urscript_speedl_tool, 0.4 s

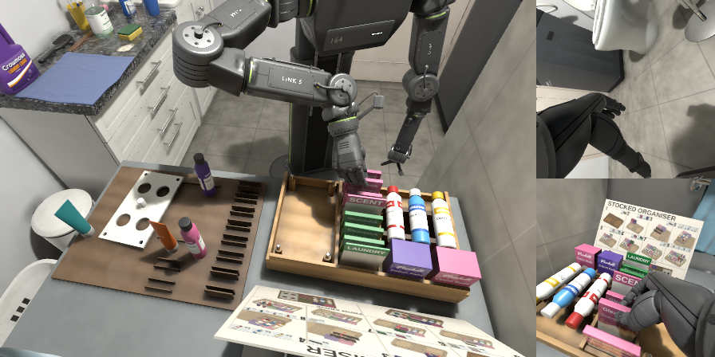R 195 525 411, 46 88 -14, -26 -2 -96, 1, tips 12 29 104, 14 49 105, 5 37 59, -8 34 53, -18 33 48. L 531 1037 923, -25 87 42, -88 -3 -47, 81, tips 13 10 103, 18 -89 104, 3 -90 105, -11 -90 102, -24 -88 86. Base. Camera 1428, -3 78 63, 100 4 0

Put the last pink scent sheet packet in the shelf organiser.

speedl(in_tool([-0.010, 0.000, 0.024, 0.01, 0.00, -0.02]), a=5) # right
rq_move(255) # right
set_thumb([0.000, 0.000, 0.000]) # right
set_index([0.000, 0.000, 0.000]) # right
set_middle([0.000, 0.000, 0.000]) # right
set_ring([0.000, 0.000, 0.000]) # right
set_little([0.000, 0.000, 0.000]) # right
speedl(in_tool([0.000, 0.000, 0.000, 0.00, 0.00, 0.00]), a=5) # left
rq_move(0) # left
set_thumb([0.000, 0.000, 0.000]) # left
set_index([0.000, 0.000, 0.000]) # left
set_middle([0.000, 0.000, 0.000]) # left
set_ring([0.000, 0.000, 0.000]) # left
set_little([0.000, 0.000, 0.000]) # left
set_base([0.000, 0.000, 0.000])
